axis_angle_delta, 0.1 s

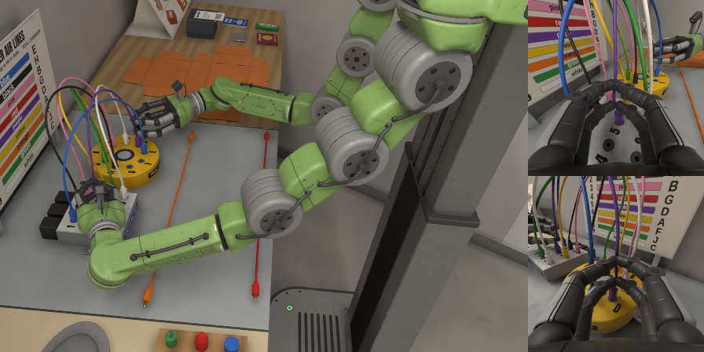R 627 -153 110, 81 56 -14, 58 -81 10, 0, tips 18 -3 147, 18 7 148, -18 5 147, -18 -6 147. L 657 105 108, 43 -89 -14, -90 -42 -10, 0, tips 18 2 147, 18 -7 148, -18 -8 148, -18 7 148. Base. Camera 306 866 839, -2 -76 -64, -99 -5 9

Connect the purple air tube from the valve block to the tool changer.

right position: -0.1 0.1 -1.2; rotation: -0.18 0.98 0.05 1.3; thumb: 0.0 2.1 -1.2; index: 0.0 -3.1 -1.9; middle: 0.0 -2.9 -1.9; ring: 0.0 3.0 -1.9
left position: -0.2 -0.1 -1.2; rotation: 0.38 0.92 -0.12 1.3; gripper: 0.0; thumb: 0.0 -2.1 -1.2; index: 0.0 3.2 -2.0; middle: 0.0 3.2 -2.0; ring: 0.0 -3.1 -1.9
